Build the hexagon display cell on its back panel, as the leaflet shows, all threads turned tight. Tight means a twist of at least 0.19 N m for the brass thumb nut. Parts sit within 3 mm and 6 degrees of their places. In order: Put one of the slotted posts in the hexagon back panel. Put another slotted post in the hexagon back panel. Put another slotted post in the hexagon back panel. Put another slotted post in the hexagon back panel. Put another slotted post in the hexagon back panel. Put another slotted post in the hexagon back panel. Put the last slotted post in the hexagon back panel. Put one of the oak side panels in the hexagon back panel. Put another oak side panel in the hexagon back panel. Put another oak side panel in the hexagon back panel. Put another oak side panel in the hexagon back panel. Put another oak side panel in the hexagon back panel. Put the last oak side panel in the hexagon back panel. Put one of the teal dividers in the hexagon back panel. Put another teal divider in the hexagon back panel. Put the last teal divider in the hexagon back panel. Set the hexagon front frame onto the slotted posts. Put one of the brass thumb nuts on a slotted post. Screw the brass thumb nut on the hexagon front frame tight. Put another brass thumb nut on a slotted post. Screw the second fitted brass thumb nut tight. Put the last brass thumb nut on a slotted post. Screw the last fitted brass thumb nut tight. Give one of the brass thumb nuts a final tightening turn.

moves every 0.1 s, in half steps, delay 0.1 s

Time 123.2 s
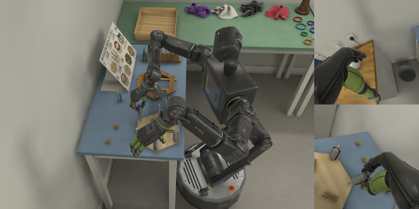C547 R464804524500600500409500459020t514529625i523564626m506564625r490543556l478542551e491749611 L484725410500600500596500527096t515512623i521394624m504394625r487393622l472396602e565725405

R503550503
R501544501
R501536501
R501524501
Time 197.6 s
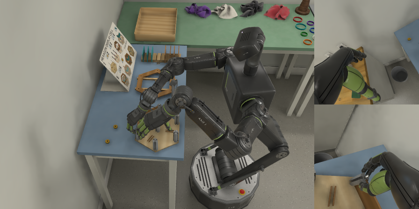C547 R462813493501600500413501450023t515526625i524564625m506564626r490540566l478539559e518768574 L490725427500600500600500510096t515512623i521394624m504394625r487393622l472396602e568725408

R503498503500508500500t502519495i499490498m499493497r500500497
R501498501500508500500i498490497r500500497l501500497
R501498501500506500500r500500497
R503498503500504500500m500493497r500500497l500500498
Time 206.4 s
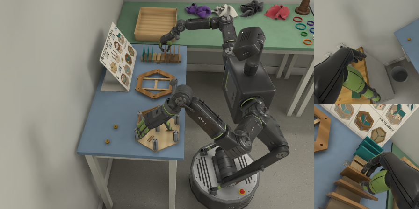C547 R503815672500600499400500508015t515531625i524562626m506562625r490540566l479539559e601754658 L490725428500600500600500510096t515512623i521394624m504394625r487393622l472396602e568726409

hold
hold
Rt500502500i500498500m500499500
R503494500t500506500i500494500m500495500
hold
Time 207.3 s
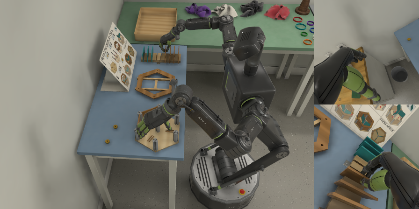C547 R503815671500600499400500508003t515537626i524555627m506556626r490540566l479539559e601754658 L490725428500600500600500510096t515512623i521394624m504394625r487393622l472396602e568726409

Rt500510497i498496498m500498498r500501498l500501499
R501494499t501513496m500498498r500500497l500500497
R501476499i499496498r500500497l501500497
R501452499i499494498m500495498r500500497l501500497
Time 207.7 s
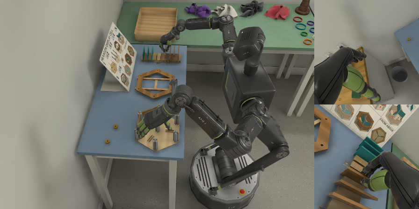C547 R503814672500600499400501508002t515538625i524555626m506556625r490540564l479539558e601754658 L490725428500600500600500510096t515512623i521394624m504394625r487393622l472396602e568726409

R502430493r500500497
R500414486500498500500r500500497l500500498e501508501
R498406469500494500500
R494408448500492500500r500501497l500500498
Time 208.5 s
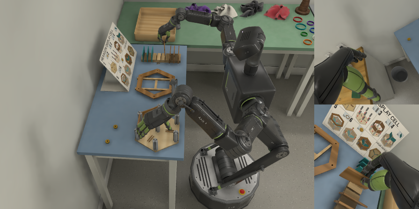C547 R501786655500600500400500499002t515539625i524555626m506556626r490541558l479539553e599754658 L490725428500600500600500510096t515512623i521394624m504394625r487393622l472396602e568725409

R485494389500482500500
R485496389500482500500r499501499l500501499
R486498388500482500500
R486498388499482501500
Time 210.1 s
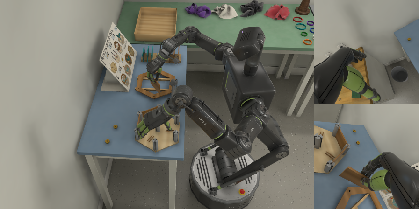C547 R486784556499600502415500447002t515539625i524555626m506556626r490542556l478541551e538759632 L490725428500600500600500510096t515512623i521394624m504394625r487393622l472396602e568725408

R486498391499484501500
R485496392500482500500
R485498392501482501500t502510497r500501500l500501500
R485498392500482503500
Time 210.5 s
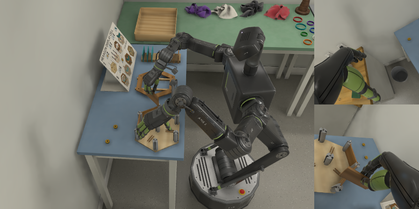C547 R483784535498600502422500437002t515539625i524555626m506556626r490542556l478541551e528758618 L490725428500600500600500510096t515512623i521394624m504394625r487393622l472396602e568725408

R486498394499482501500
R486498394501484501500
R486498394501484501500e477486402
R486498394500482503500
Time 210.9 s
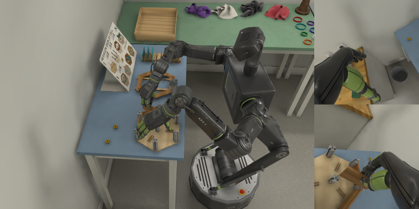C547 R479784511498600503431501428002t516539625i524555626m506555626r490543556l478542551e520757597 L490725427500600500600500510096t515512623i521394624m504394625r487393622l472396602e568725408

R487500404499484501500
R489506416499486501500
R491514439499490501500
R495522460499494501500
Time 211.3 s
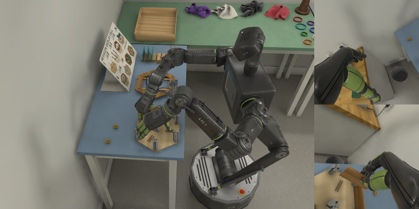C547 R476786487497600504441501419002t516539625i524555626m506555626r490543556l478542551e518756573 L490726427500600500600500510096t515512623i521394624m504394625r487393622l472396602e568725408

R497526483
R500522497499498501500
R501512504
hold
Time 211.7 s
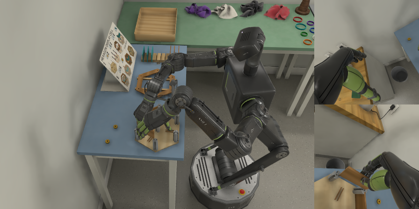C547 R475791483496600503443501418002t516539625i524555626m506555626r490543556l478542551e518758571 L490725428500600500600500510096t515512623i521394624m504394625r487393622l472396602e568725408

hold
hold
hold
hold
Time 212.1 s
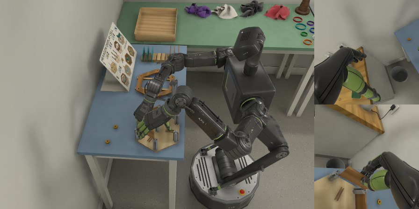C547 R475791483496600503443500418002t516539625i524555626m506555626r490543556l478542551e518758571 L490725427500600500600500510096t515512623i521394624m504394625r487393622l472396602e568725408

R503498506
R501498507
hold
hold
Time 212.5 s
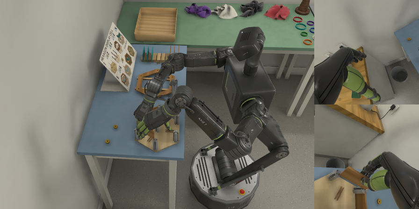C547 R475791483496600503443500418002t516539625i524555626m506555626r490543556l478542551e518759572 L490725427500600500600500510096t515512623i521394624m504394625r487393622l472396602e568725408

hold
Rl501499501
hold
hold
hold
Rl501499501
Ri499495498
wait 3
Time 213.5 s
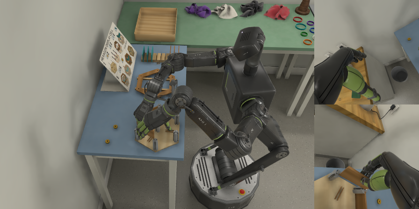C547 R475791483496600503443500418002t516539625i524555626m506555626r490543556l479540552e518759572 L490725427500600500600500510096t515512623i521394624m504394625r487393622l472396602e568725408

R503500503
R504502504500502503500
R504504504499502504500
R503502503497502503500
R501504504
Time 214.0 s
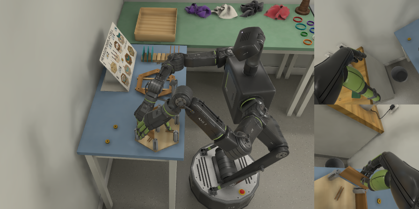C547 R475792483495600503443499418002t516539625i524555626m506556626r490543556l479540552e518759573 L490725427500600500600500510096t515512623i521394624m504394625r487393622l472396602e568725408

R503506503
R504506501
R506504500
R506504500
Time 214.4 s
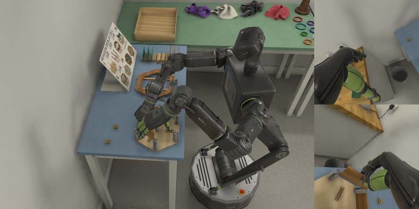C547 R475794484494600502442498419002t516539625i524555626m506555626r490543556l479540552e518760573 L490725427500600500600500510096t515512623i521394624m504394625r487393622l472396602e568725408

R503504500
R503506500
R503506503
hold
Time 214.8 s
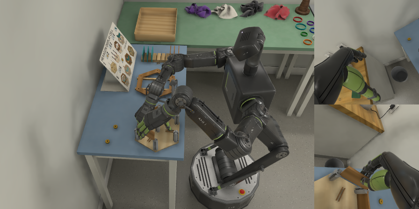C547 R476796483494600502442498419002t516539625i524555626m506555626r490543556l479540552e518762573 L490725427500600500600500510096t515512623i521394624m504394625r487393622l472396602e568725408

hold
hold
R496508504497500497500
R491522506494498491500
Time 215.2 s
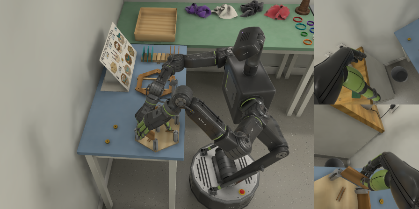C547 R476796483495600502442498418002t516539625i524555626m506555626r490543556l479540552e518762574 L490725427500600500600500510096t515512623i521394624m504394625r487393622l472396602e568725408

R494536506e500518497
R500544503500500497500e501516499
R503548503
R503546503
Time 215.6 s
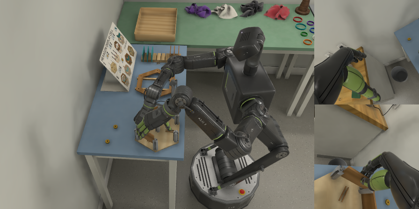C547 R474806484499600500442500418002t516539625i524555626m506555626r490543556l479540552e518767574 L490726427500600500600500510096t515512623i521394624m504394625r487393622l472396602e568725408

R503538503
R500528503
R501520501
R503510503
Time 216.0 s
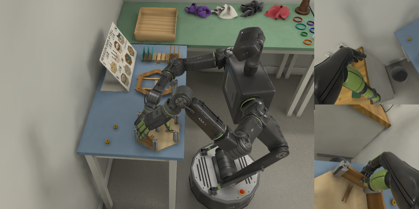C547 R474813484499600500442500418002t516539625i524555626m506555626r490543556l479540552e518770574 L490725427500600500600500510096t515512623i521394624m504394625r487393622l472396602e568725408

R503502503
hold
R501500501
hold
Rt501508498i499496499m500496499l500499501
Rt500503499i500499499m500499499l500500501
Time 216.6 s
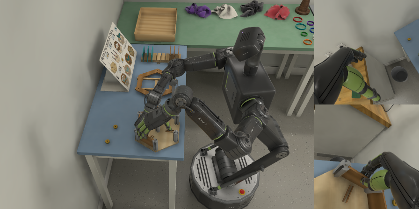C547 R474814484499600500442499418002t516539625i524555626m506555626r490543556l479540552e519771574 L490725427500600500600500510096t515512623i521394624m504394625r487393622l472396602e568725408

Rt500499500i500501500m500501500l500501500
Rt500497500i500503500m500503500l500501500
Rt500495500i500505500m500505500
Rt500493500i500507500m500507500r500498503l500500502
Rt500496500i500504500m500504500r500499503l500500503
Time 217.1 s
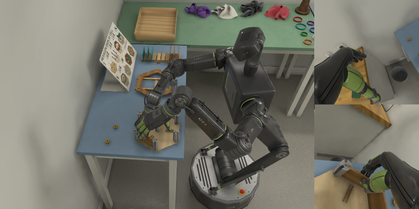C547 R474814484499600500442500418010t515534625i524559626m507560626r490543556l478541553e519771574 L490726427500600500600500510096t515512623i521394624m504394625r487393622l472396602e568725408

Rr500498506l500500503
Rr500499505l500500503
Rt500500499r500500504
R503494503r500500502
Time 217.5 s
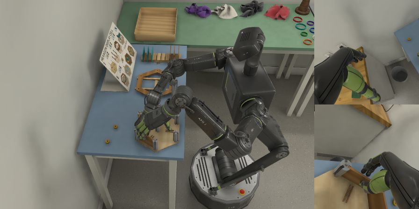C547 R474814484499600500442500418016t516531625i524562626m507563626r490541563l478540556e519771574 L490725428500600500600500510096t515512623i521394624m504394625r487393622l472396602e568725408

R503476503r500500502l501500501
R504458507
R508452531500504500500r500500502l501500501
R513456562500510500500l500499501
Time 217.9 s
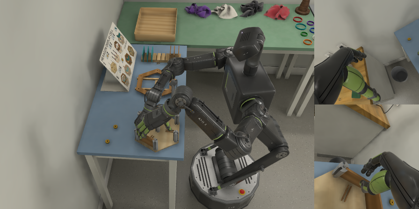C547 R475809485499600500442499418016t516531624i524562626m507563626r490541565l478540558e518769575 L490726427500600500600500510096t515512623i521394624m504394625r487393622l472396602e568725408

R518466588499514499500
R522478604499516499500l500499501e510494596
R524490608500516500500e517496598
R524496608501516499500e524496597
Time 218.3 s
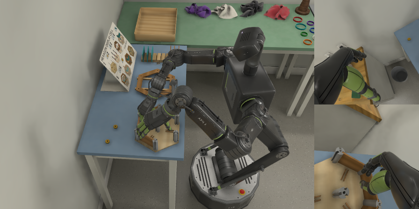C547 R479803504498600500434499425016t515531624i524562626m507563626r490541566l478539559e519767592 L490725428500600500600500510096t515512623i521394624m504394625r487393622l472396602e568725409

R524498608500518497500
R525500609500518497500
R525500609501516499500
R524500611501516499500
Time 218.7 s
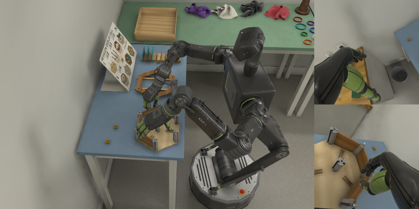C547 R484803530499600500424499435016t515531624i524562626m507563626r490541566l478539559e528767618 L490725427500600501600500510096t515512623i521394624m504394625r487393622l472396602e568726408

R522498609500518500500
R522498609500518500500
R524500608501516499500e570488577
R524500608500516497500
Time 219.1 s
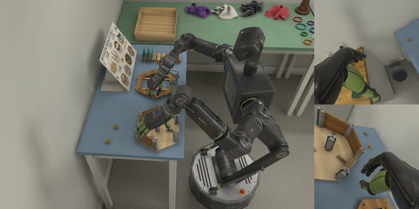C547 R488803551499600500417499445016t515531624i524562626m507563626r490541566l478539559e538767632 L490725428500600500600500510096t515512623i521394624m504394625r487393622l472396602e568725408

R524498608500516497500
R525498606501516499500
R524498605500518500500
R522498606500518500500
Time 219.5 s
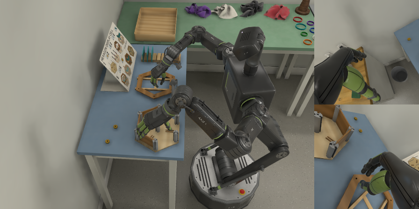C547 R493803574499600500410499456016t515531624i524562626m507563626r490541566l478539559e556764647 L490725428500600500600500510096t515512623i521394624m504394625r487393622l472396602e568725408

R522498606501516499500
R522498606501516499500
R522498606500518500500
R524498605500518500500
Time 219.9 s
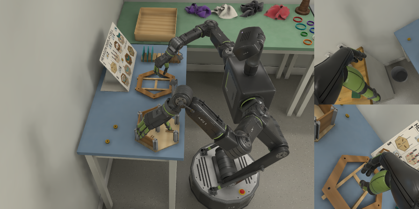C547 R498803601500600500405500470016t515531624i524562626m507563626r490541566l478539559e581758657 L490725428500600500600500510096t515512623i521394624m504394625r487393622l472396602e568725409

R524498605500516500500
R524498605500516500500
R525498606501516499500
R525498606501518499500e558488499
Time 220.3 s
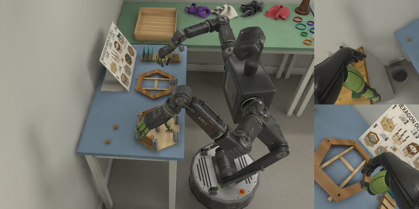C547 R502803621500600499402500480016t515531624i524562626m507563626r490541566l478539559e594754658 L490725428500600500600500510096t515512623i521394624m504394625r487393622l472396602e568725409

R524498605500518500500e547494496
R522496606500516500500
R524498605500516500500
R524498605500518500500
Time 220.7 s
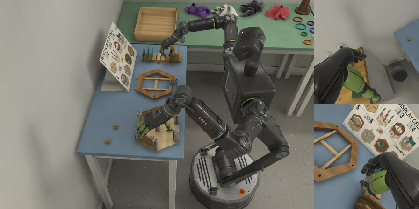C547 R507803648500600499400500494016t515531624i524562626m507563626r490541566l478539559e607751657 L490725428500600500600500510096t515512623i521394624m504394625r487393622l472396602e568726409

R522500601501518499500
R521504594501516499500
R517516575500512500500
R513526551501508501500
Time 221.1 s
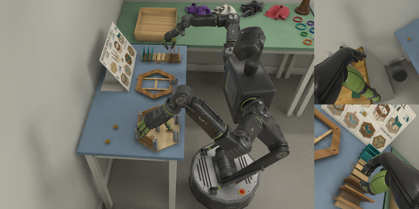C547 R511804666500600499400501505016t515531624i524562626m507563626r490541566l478539559e610750657 L490725428500600500600500510096t515512623i521394624m504394625r487393622l472396602e568726409

R507532524
R503532506
R501528499
R500522497
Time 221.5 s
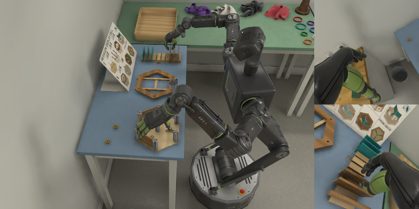C547 R512812671500600499400500508016t515531624i524562626m507563626r490541566l478539559e609750657 L490725428500600500600500510096t515512623i521394624m504394625r487393622l472396602e568726409

R500516497
R501510499
R503506497
R503500497
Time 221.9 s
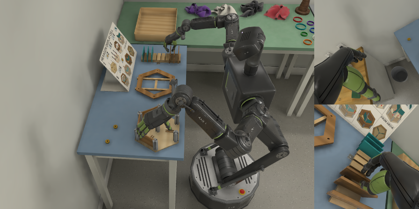C547 R512815671500600500400500508016t515531624i524562626m507563626r490541566l478539559e609751657 L490725428500600500600500510096t515512623i521394624m504394625r487393622l472396602e568726409

hold
hold
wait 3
R500496494
hold
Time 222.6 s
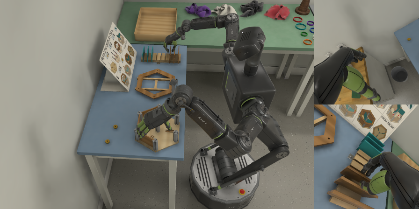C547 R512815671500600500400500508016t515531624i524562626m507563626r490541566l478539559e609751657 L490725428500600500600500510096t515512623i521394624m504394625r487393622l472396602e568726409

hold
hold
R504498499t500504500i499493499m500494499
R506498497499500499500
R504498499i500493500m500495500
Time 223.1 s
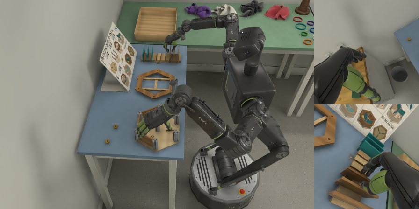C547 R512815671500600500400500508014t516532624i524561626m507561625r490541566l478539559e609750657 L490725428500600500600500510096t515512623i521394624m504394625r487393622l472396602e568726409

Rt499503500i500499500m500496500
Rt499503500i500500499m500495500
Rt500503500i500501499m499500500
Rt500504500
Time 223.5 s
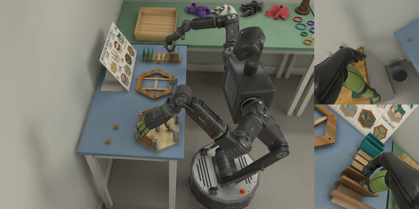C547 R512815671501600499400501508005t515536624i524556625m507556626r490541566l478539559e609750657 L490725428500600500600500510096t515512623i521394624m504394625r487393622l472396602e568726409

R503494497t500502499i500498500m499497499r500500499
R503476497t501505498i499496499m500493498r500500497l501500498e506508500
R501454499t501506498i499495499m500492497e510504499
R501430496t501507498r500500497l501501497e507498499
